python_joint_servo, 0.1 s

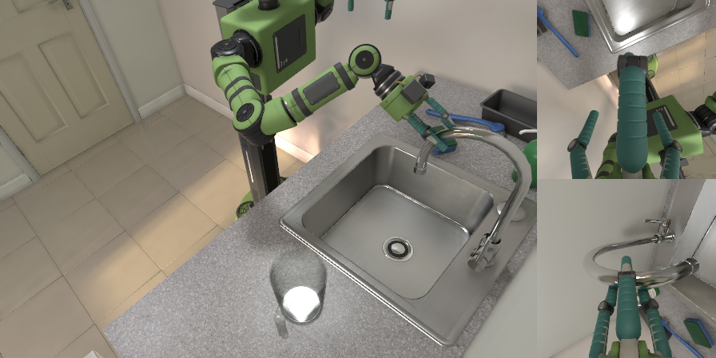R joints 84 37 -58 88 -139 75 -80, 707 -212 1221, 86 -1 -50, -42 -55 -72, 34. L joints 149 -2 -118 53 153 -108 49, 412 -8 1347, 0 0 -100, 0 -100 0, 102. Torso joints 758. Camera 866 -848 1757, -52 46 -72, 74 66 -11
right.servo_j([1.471, 0.643, -1.008, 1.540, -2.424, 1.314, -1.404])
right.gripper.move(0.034)
left.servo_j([2.605, -0.030, -2.063, 0.929, 2.664, -1.878, 0.863])
left.gripper.move(0.102)
torso.move(0.758)

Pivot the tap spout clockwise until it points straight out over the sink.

right.servo_j([1.498, 0.535, -1.060, 1.518, -2.564, 1.439, -1.228])
right.gripper.move(0.030)
left.servo_j([2.602, -0.035, -2.063, 0.921, 2.663, -1.880, 0.861])
